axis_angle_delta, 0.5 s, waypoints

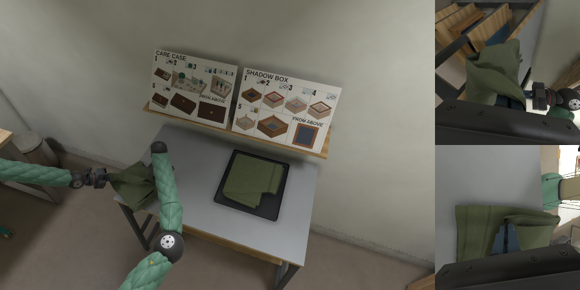R 957 -128 850, -38 1 -93, -93 2 38, 4. L 920 80 862, 62 -62 -48, 35 -33 88, 3. Base. Camera 314 -666 2101, 61 20 -77, 31 -95 1

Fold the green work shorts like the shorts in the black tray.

right position: 0.0 -0.1 0.1; gripper: 0.7
left position: 0.3 0.1 -0.3; rotation: 0.15 -0.95 -0.28 0.4; gripper: 0.0
